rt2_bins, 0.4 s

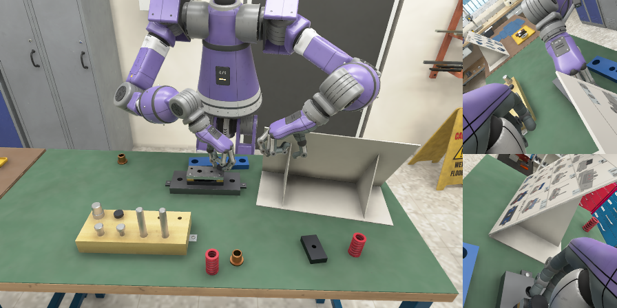R 352 58 72, -1 0 -100, 19 98 -1, 16, tips 11 33 123, 23 63 124, 6 65 124, -10 40 62. L 459 239 198, 0 0 -100, -9 100 0, 35, tips 15 -13 110, 15 -81 111, 7 -44 75, -10 -41 66. Base. Camera 1128 222 632, -83 -14 -55, -18 98 3

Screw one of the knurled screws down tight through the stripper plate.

0 128 128 128 128 128 53 253 130 129 127 128 128 128 128 127 128 128 128 127 128 128 128 128 128 128 162 128 128 128 128 128 128 128 128 128 128 128 128 128 128 128
